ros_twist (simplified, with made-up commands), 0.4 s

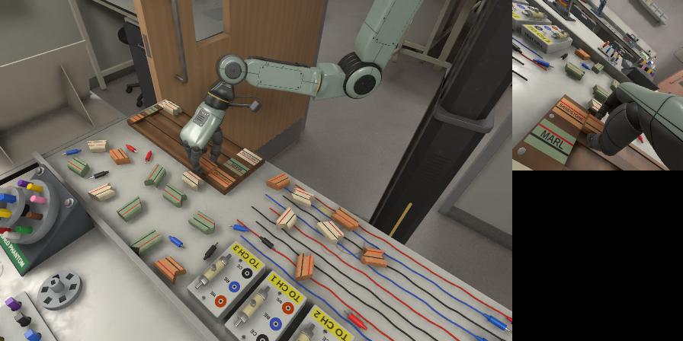R 426 381 35, 1 -1 -100, 21 98 -1, 17, tips 20 31 148, 20 80 150, 8 54 76, -13 51 67. Base. Camera 26 851 637, 32 -62 -72, -87 -49 3

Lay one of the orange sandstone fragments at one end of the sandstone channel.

twist: {linear: {x: -0.002, y: 0.002, z: -0.002}, angular: {x: 0.00, y: 0.00, z: 0.00}}
gripper: {position: 0.019}
thumb: {thumb_x: -0.003, thumb_y: -0.023, thumb_z: 0.005}
index: {index_x: -0.003, index_y: 0.022, index_z: 0.005}
middle: {middle_x: 0.000, middle_y: 0.000, middle_z: 0.000}
ring: {ring_x: 0.000, ring_y: -0.004, ring_z: 0.000}
cmd_vel: {linear: {x: 0.000, y: 0.000}, angular: {z: 0.000}}
